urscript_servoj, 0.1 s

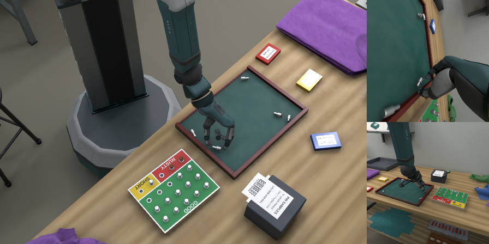R joints -18 76 93 -35 -43, 622 167 37, 38 -31 -87, 63 78 0, 19, tips 15 23 125, 16 70 126, 6 43 74. Torso joints 840. Camera 1164 -145 1133, -50 19 -84, 38 93 -1
servoj([-0.3086, 1.3323, 1.6185, -0.6119, -0.7538])
rq_move(206)
set_thumb([0.015, 0.023, 0.125])
set_index([0.016, 0.070, 0.126])
set_middle([0.006, 0.043, 0.074])
set_torso([0.840])

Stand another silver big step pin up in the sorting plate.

servoj([-0.2976, 1.3248, 1.6200, -0.6088, -0.5901])
rq_move(223)
set_thumb([0.016, 0.027, 0.125])
set_index([0.015, 0.066, 0.126])
